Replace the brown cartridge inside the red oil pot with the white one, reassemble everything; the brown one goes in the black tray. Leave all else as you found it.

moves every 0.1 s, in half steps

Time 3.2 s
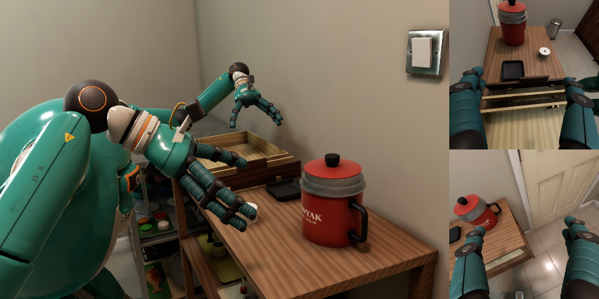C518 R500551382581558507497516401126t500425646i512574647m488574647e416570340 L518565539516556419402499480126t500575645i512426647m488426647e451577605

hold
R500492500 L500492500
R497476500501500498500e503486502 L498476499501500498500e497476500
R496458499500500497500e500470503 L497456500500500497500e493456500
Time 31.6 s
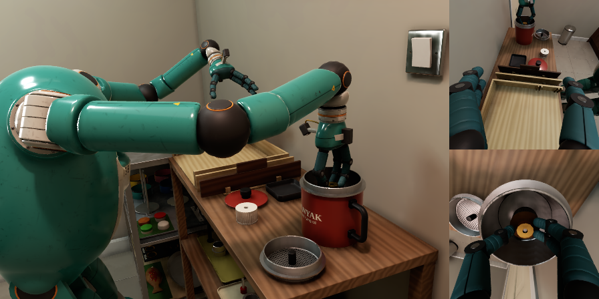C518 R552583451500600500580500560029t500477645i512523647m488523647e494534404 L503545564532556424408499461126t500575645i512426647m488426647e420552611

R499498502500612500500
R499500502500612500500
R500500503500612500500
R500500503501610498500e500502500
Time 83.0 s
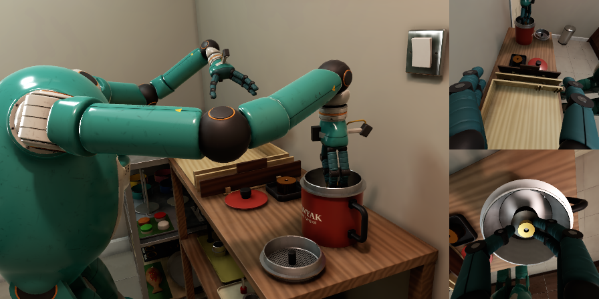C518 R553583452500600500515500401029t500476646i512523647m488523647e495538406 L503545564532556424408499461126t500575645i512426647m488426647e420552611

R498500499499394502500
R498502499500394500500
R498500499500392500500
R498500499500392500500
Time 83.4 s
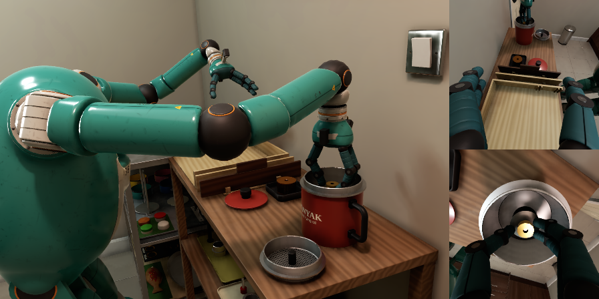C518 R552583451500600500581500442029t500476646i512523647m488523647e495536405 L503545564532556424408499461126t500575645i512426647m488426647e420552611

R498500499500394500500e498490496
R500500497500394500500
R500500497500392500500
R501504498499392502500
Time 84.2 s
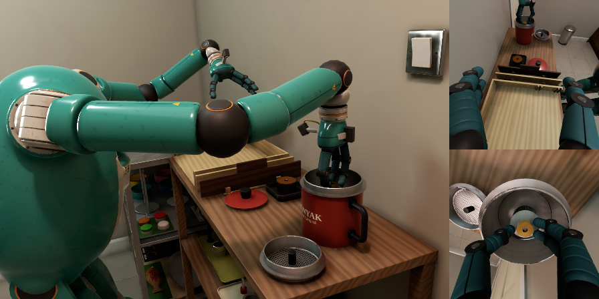C518 R552583450500600500555500583029t500476646i512523647m488523647e494534404 L503545564532556424408499461126t500575645i512426647m488426647e420552611

R502500501499394502500
R503500500499394502500
R503502500500392500500
R503500500500392500500
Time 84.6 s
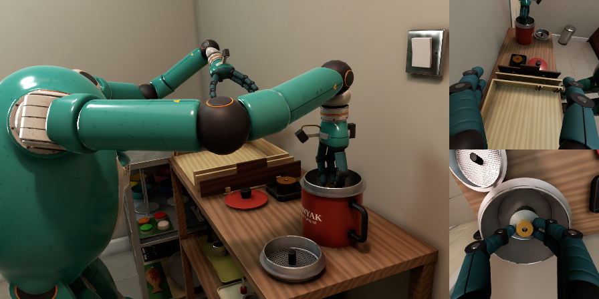C518 R553583450500600500479500598029t500476646i512523647m488523647e495533404 L503545564532556424408499461126t500575645i512426647m488426647e420552611

R500500500500394500500
R502500501500394500500
R502500501500392500500e502490501
R500500503500392500500
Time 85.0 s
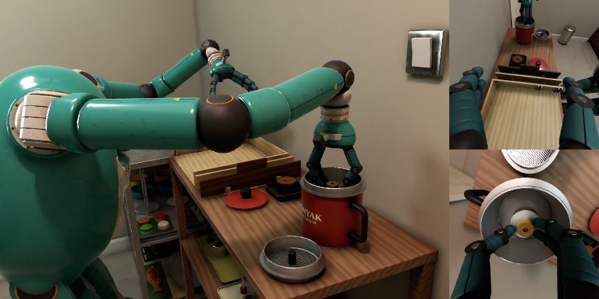C518 R553583451500600500415500553029t500476646i512523647m488523647e495532405 L503545564532556424408499461126t500575645i512426647m488426647e420552611

R502498501500394500500
R500500503499394502500
R500500503500392500500
R499502502500400500500
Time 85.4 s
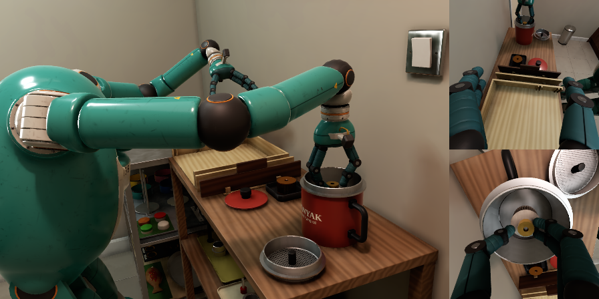C518 R553583451500600500403500476029t500476646i512523647m488523647e495532405 L503545564532556424408499461126t500575645i512426647m488426647e420552611

R500500500500438500500
R500500500500476500500
hold
hold
Rt500504500i500496500m500495500
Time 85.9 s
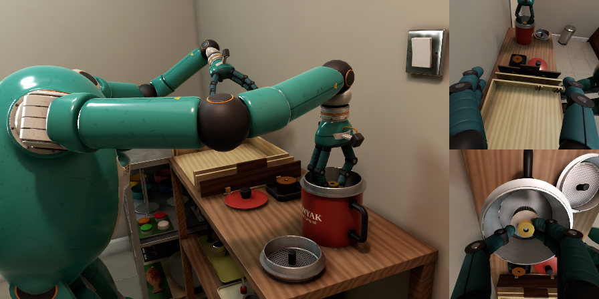C518 R553583451500600500409500458029t500476646i512523647m488523647e495532405 L503545564532556424408499461126t500575645i512426647m488426647e420552611

Rt500505500i500495500
Rt500505500i500495500m500495500
Rt500505500i500494500m500499500
Rt500501499i500498499m500498499
Rt500508497i500494498m500493498
Rt500515493i500488495m500487495
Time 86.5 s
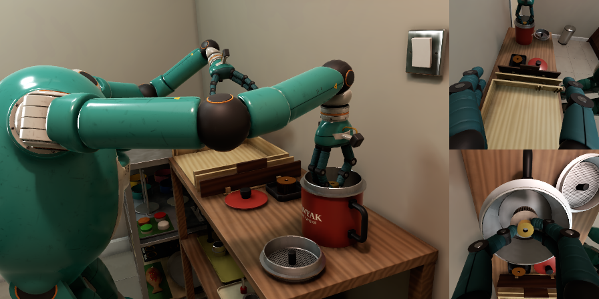C518 R553583451500600500409500458020t500481645i512519647m488519647e495532405 L503545564532556424408499461126t500575645i512426647m488426647e420552611

Rt500516493i500487495m500486495
Rt500516493i500487495m500486495
R500500500i500487495
R500502500500508500500i500486495
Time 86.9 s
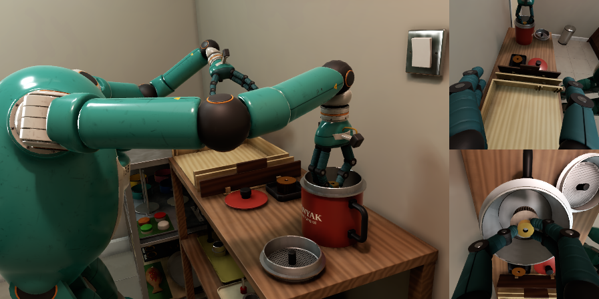C518 R553583451500600500409500459018t500482645i512518646m488518646e495532405 L503545564532556424408499461126t500575645i512426647m488426647e420552611

R501502498500546500500t500516493m500486495e500496497
R501502498500584500500t500517493
R501502498500602500500
R500502497500608500500t500518493i500485495m500485495
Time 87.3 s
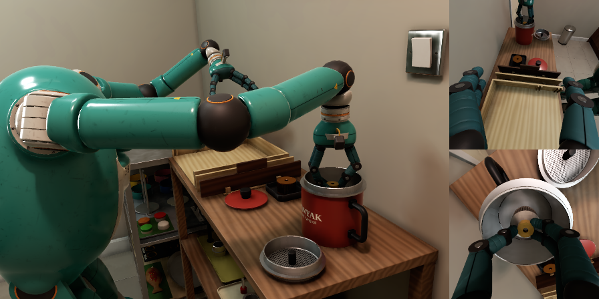C518 R553583451500600500402500519018t500483645i512518646m488517646e495532405 L503545564532556424408499461126t500575645i512426647m488426647e420552611

R500502497500608500500
R498502499498608499500e498500499
R498502499498608499500
R498502499500606500500
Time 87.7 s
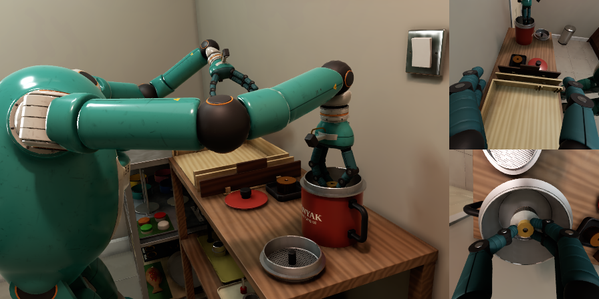C518 R553583451500600500446500584018t500482645i512518646m488517646e495533405 L503545564532556424408499461126t500575645i512426647m488426647e420552611

R498502499500606500500
R498502499500608500500
R497502500500608500500e499500494
R497502500500606500500
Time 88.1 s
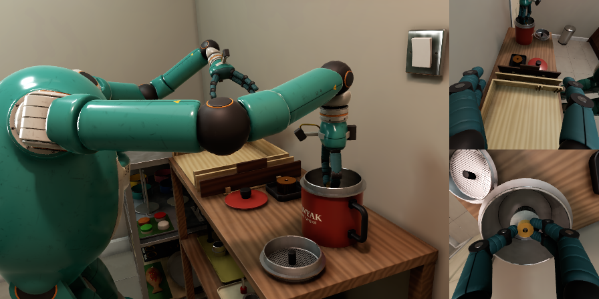C518 R553583450500600500523500597018t500482645i512517646m488517646e495534404 L503545564532556424408499461126t500575645i512426647m488426647e420552611

R497502500500606500500
R499502502501608498500
R498504503500608500500
R498502503500608500500e499502502
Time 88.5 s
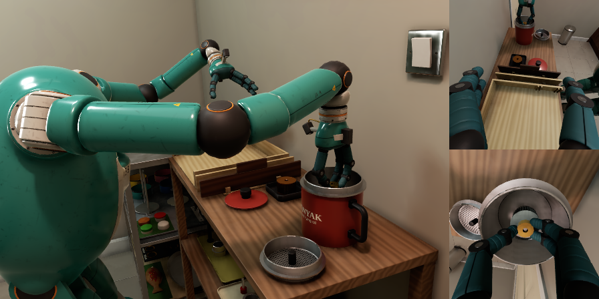C518 R552583451500600500586500551018t500482645i512517646m488517646e495535404 L503545564532556424408499461126t500575645i512426647m488426647e420552611

R499502504500608500500
R500504503500606500500
R500504503500606500500
R500502503501608498500
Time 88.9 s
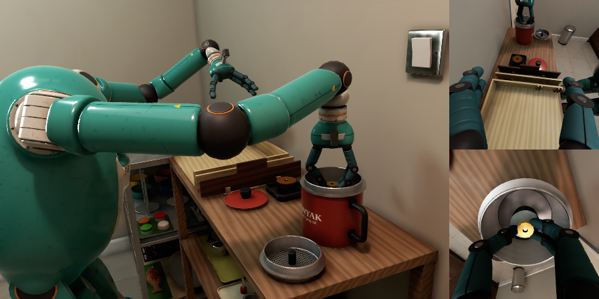C518 R552583451500600500596500474018t500482645i512517646m488517646e495536405 L503545564532556424408499461126t500575645i512426647m488426647e420552611

R500504503501608498500e500502500
R502504501500608500500
R502502501500606500500
R502504501500606500500
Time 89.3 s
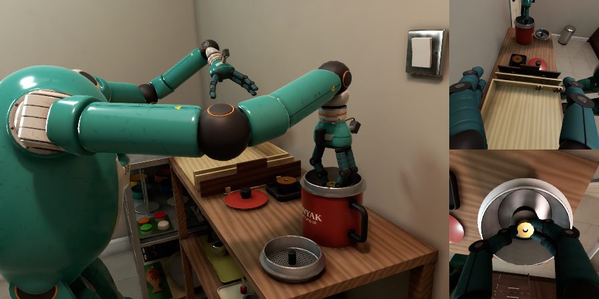C518 R552583451500600500548500412018t500482645i512518646m488517646e495536405 L503545564532556424408499461126t500575645i512426647m488426647e420552611

R503504502500608500500
R503504500500608500500e500504503
R503504500500608500500
R503504500500600500500
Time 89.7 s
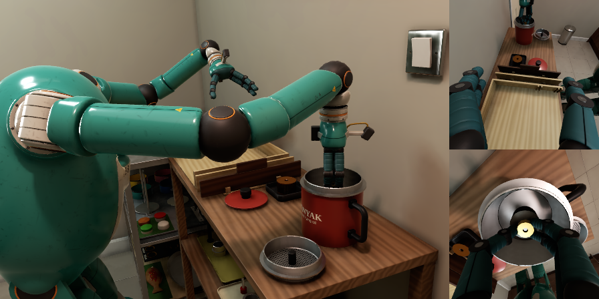C518 R553583452500600500471500404018t500482645i512518646m488517646e495538406 L503545564532556424408499461126t500575645i512426647m488426647e420552611

R503504500500562500500
R501504498500522500500
R501504498500504500500
hold
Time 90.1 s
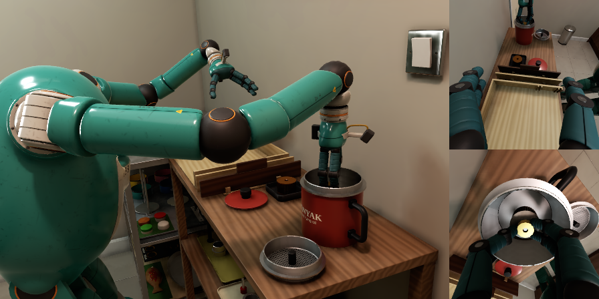C518 R553583452500600500453500412018t500482645i512518646m488517646e495538407 L503545564532556424408499461126t500575645i512426647m488426647e420552611

Rt500514494i500489496m500489496
R501502498t500505498i500496499m500496499
Rt500499500i500501500m500501500
R500500500t500498500i500502500m500502500
R500500500500492500500t500497500i500503500m500503500
R500500500500454500500t500497500i500504500m500503500
R500498500500414500500m500503500
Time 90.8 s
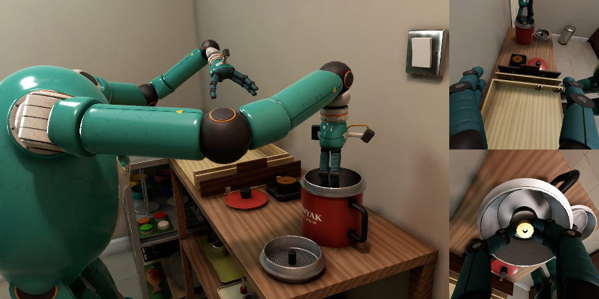C518 R553584451500600500466499406025t500479645i512521646m488520647e495538407 L503545564532556424408499461126t500575645i512426647m488426647e420552611

R500498500500396500500t500498500i500502500e499488494
R498500499500394500500m500502500
R498500499500394500500t500499500
R497500500502394501500
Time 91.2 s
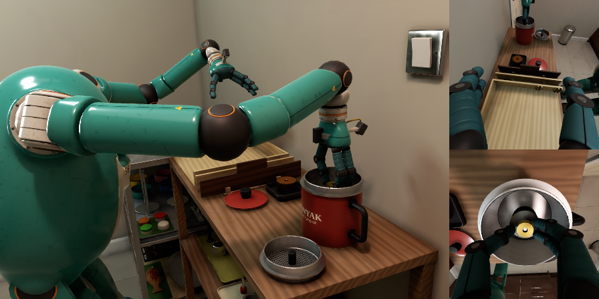C518 R552583451500600500543500409029t500477645i512523647m488523647e495537406 L503545564532556424408499461126t500575645i512426647m488426647e420552611

R498500499500392500500
R500500497500392500500
R500502497500394500500e500490497
R500500497500394500500
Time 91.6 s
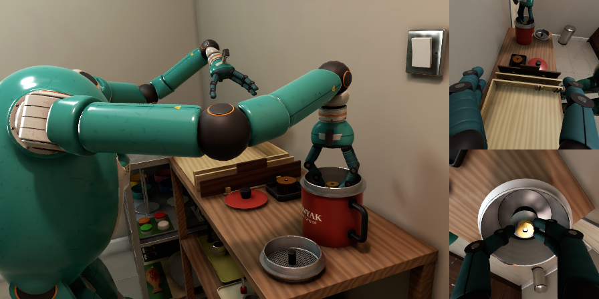C518 R552583451500600500595500468029t500477645i512523647m488523647e494536405 L503545564532556424408499461126t500575645i512426647m488426647e420552611

R500500497500392500500
R500502500499392502500
R501500498499394502500
R500500500500394500500
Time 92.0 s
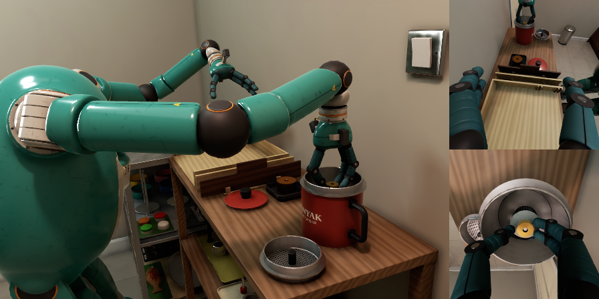C518 R552583451500600500589500546029t500477645i512523647m488523647e494535404 L503545564532556424408499461126t500575645i512426647m488426647e420552611

R501500498500392500500
R501500498500392500500e501490498
R503500500500392500500
R503500500500394500500
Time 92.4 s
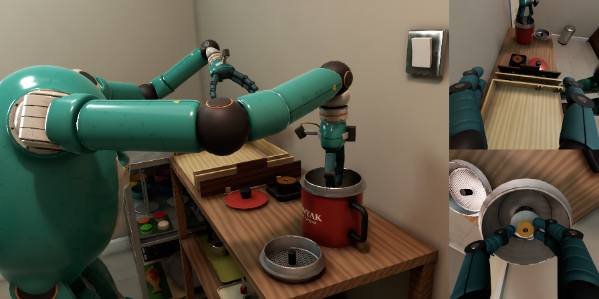C518 R553583450500600500529500596029t500477645i512523647m488523647e494533404 L503545564532556424408499461126t500575645i512426647m488426647e420552611

R502500501499394502500
R502500501499392502500
R502500501500392500500
R502500501500394500500
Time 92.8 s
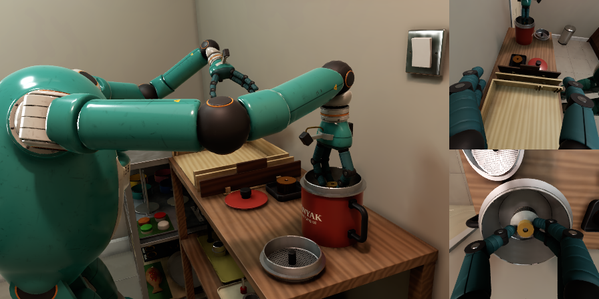C518 R553583451500600500451500587029t500477645i512523647m488523647e495533405 L503545564532556424408499461126t500575645i512426647m488426647e420552611

R502500501500394500500e501492498
R502500501500392500500
R502500501500392500500
R500498503500392500500
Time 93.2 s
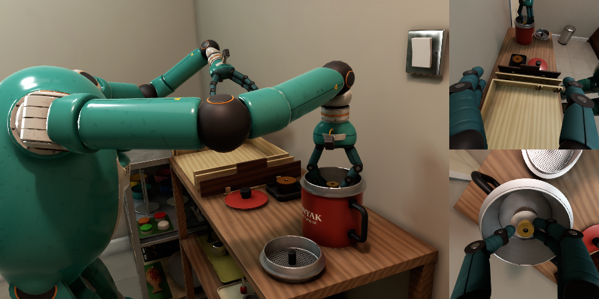C518 R553583451500600500403500526029t500477645i512523647m488523647e495532405 L503545564532556424408499461126t500575645i512426647m488426647e420552611

R499500502500394500500
R499502502500400500500
R500502500500438500500
R500500500500478500500
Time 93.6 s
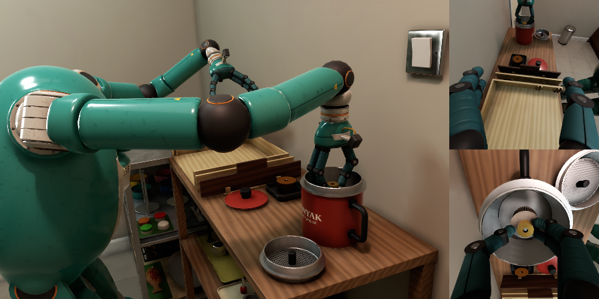C518 R553583451500600500408500461029t500477645i512523647m488523647e495532405 L503545564532556424408499461126t500575645i512426647m488426647e420552611

R500500500
hold
Rt500503500i500496500m500496500
Rt500504500i500495500m500495500
Rt500504500m500495500
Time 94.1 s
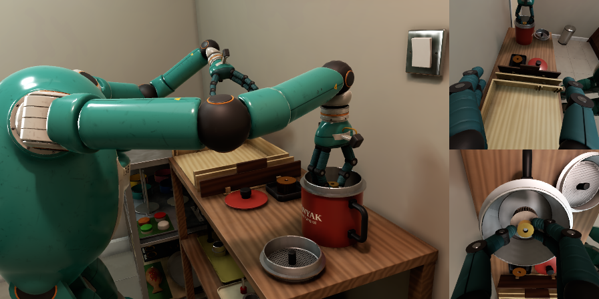C518 R553583451500600500409500459024t500479645i512520647m488520647e495532405 L503545564532556424408499461126t500575645i512426647m488426647e420552611

Rt500504500i500495500m500495500
Rt500500501i500499500m500499500
Rt500507498i500494498m500494498
Rt500514494i500489496m500489496
Rt500519491i500485494m500485494
hold
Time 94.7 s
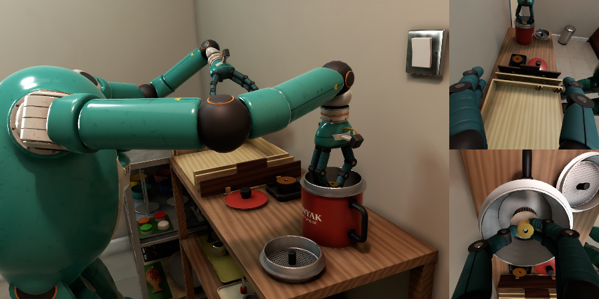C518 R553583451500600500409500459018t500482645i512517646m488518646e495532405 L503545564532556424408499461126t500575645i512426647m488426647e420552611

R500502500t500518493i500485495m500485495
R500502500500506500500e498494499
R500502500500544500500e498494499
R501502498500584500500t500512496i500490497m500489497
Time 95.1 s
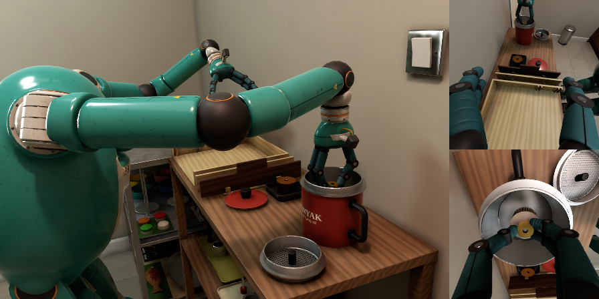C518 R553583451500600500402500481018t500482645i512517646m488517646e495532405 L503545564532556424408499461126t500575645i512426647m488426647e420552611

R501502498500602500500
R500502497500606500500t500514494i500489496m500488496
R500504497500608500500t500516493i500487495m500486495
R500504497500608500500t500518492i500486495m500485494
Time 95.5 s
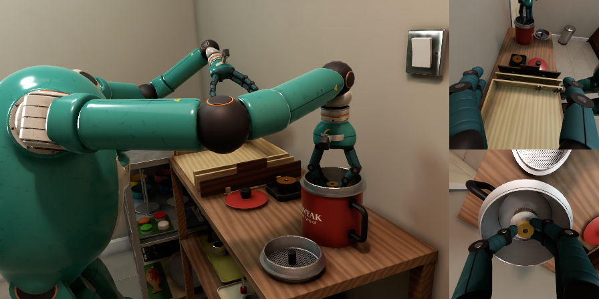C518 R553583451500600500418499557018t500482645i512517646m488518647e495533405 L503545564532556424408499461126t500575645i512426647m488426647e420552611

R498502499498606499500e500498497
R498502499498606499500
R498502499500608500500
R498502499500608500500
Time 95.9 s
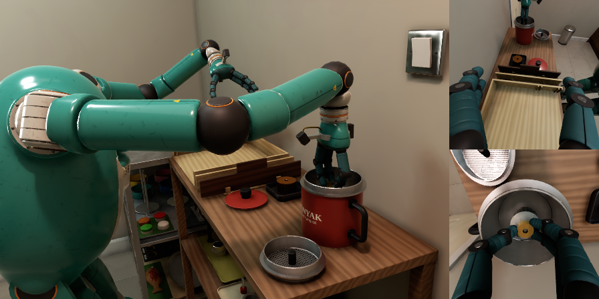C518 R553583451500600500483500599018t500482645i512517646m488517646e495533404 L503545564532556424408499461126t500575645i512426647m488426647e420552611

R498502499500606500500
R498502499500608500500
R498504499500608500500e498500499
R500502500500606500500
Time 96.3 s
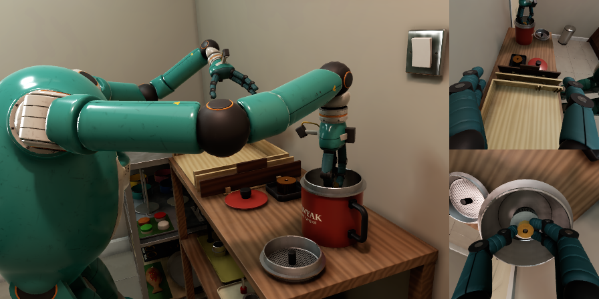C518 R552583451500600500559500581018t500482645i512517646m488517646e494534404 L503545564532556424408499461126t500575645i512426647m488426647e420552611

R500502500500606500500
R500504500500608500500t500515494i500488496m500487496
R500502500500608500500t500517493i500487495m500486495
R500502500500608500500i500486495m500485495e500502500
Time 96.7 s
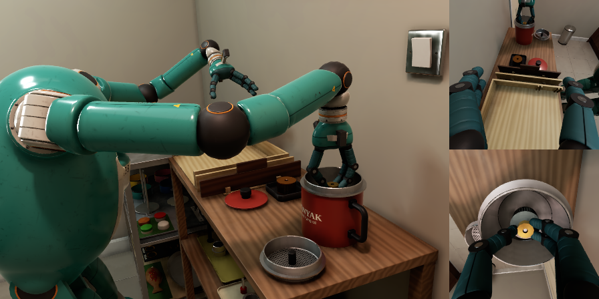C518 R552584451500600500599500514018t500482645i512517646m488517646e494535405 L503545564532556424408499461126t500575645i512426647m488426647e420552611

R500504500500606500500t500518492
R500504500500606500500
R502504501500608500500
R502504501500608500500
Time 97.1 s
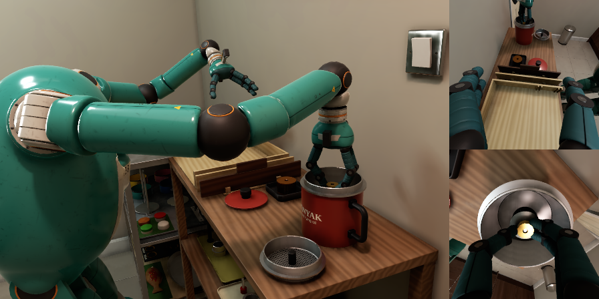C518 R552584451500600500579500438018t500482645i512517646m488517646e494536405 L503545564532556424408499461126t500575645i512426647m488426647e420552611

R500502500500608500500e502502501
R500504500500606500500
R502504501500606500500
R502504501500608500500
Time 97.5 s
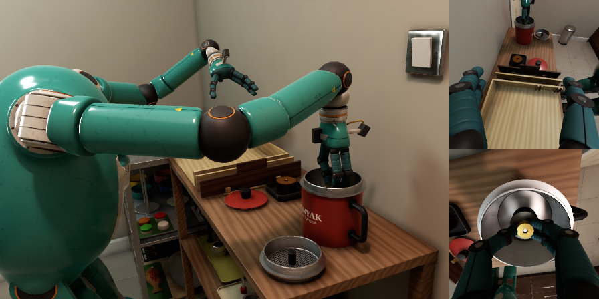C518 R553584451500600500511500401018t500482645i512517646m488517646e495537406 L503545564532556424408499461126t500575645i512426647m488426647e420552611

R502504501500608500500e500504503
R500504500500600500500
R500502500500562500500
hold
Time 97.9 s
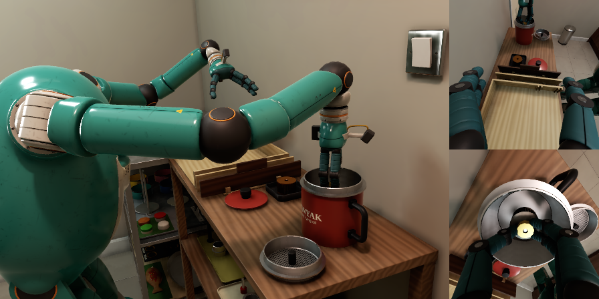C518 R553584451500600499455499411018t500482645i512517646m488517646e495538406 L503545564532556424408499461126t500575645i512426647m488426647e420552611

hold
R499504502502500501500
hold
Rt500513495i500489497m500489496
R499502502t500505499i500496499m500496499
Rt500499500i500501500m500501500
R499500502t500498500i500502500m500502500
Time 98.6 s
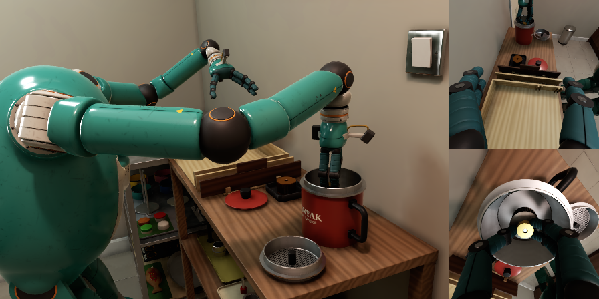C518 R553584451500600500454500411020t500481645i512518647m488518647e495538407 L503545564532556424408499461126t500575645i512426647m488426647e420552611

R499500502500492500500t500497500i500503500m500503500
R499500502500454500500t500497500i500503500m500503500
R499498502500414500500
R500498500501396498500
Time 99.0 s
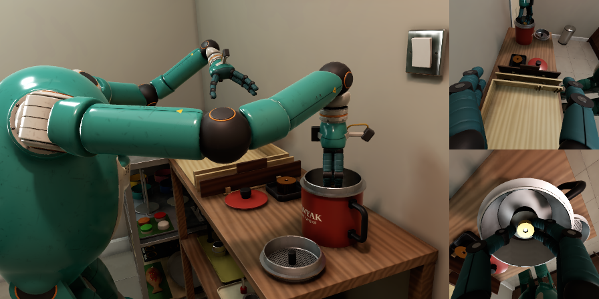C518 R553584452500600500485500401026t500478645i512521647m488521647e495538406 L503545564532556424408499461126t500575645i512426647m488426647e420552611

R498500499500394500500i500501500m500501500
R498500499500394500500t500499500i500501500m500501500e499488494
R500500500500392500500
R498500499500392500500t500499500
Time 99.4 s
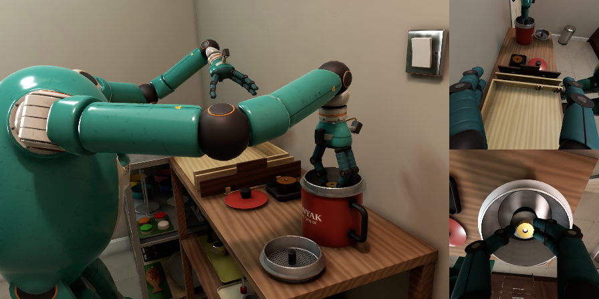C518 R553583451501600500561500420028t500477645i512522647m488522647e495536405 L503545564532556424408499461126t500575645i512426647m488426647e420552611

R497502498499394502500
R500500497499394502500
R500500497500394500500
R500500497500392500500
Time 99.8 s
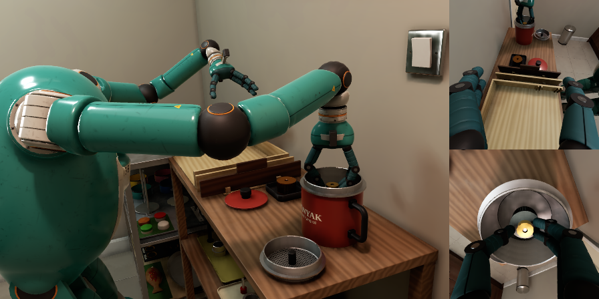C518 R552583451500600500599500488029t500476645i512522647m488523647e494536404 L503545564532556424408499461126t500575645i512426647m488426647e420552611

R501500498499392502500e500490497
R500500500499394502500
R501500498500394500500
R501500498502392501500
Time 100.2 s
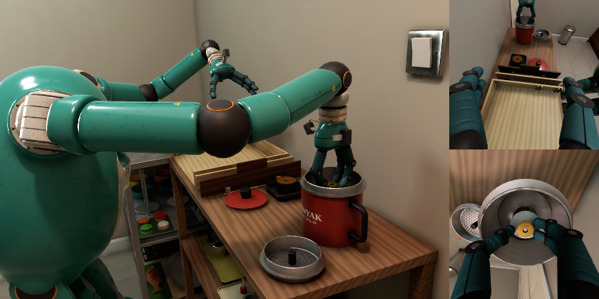C518 R552583451500600500578500563029t500476645i512522647m488523647e494534404 L503545564532556424408499461126t500575645i512426647m488426647e420552611

R501502498500392500500
R503500500500394500500
R503500500499394502500e500490503
R502500501499392502500
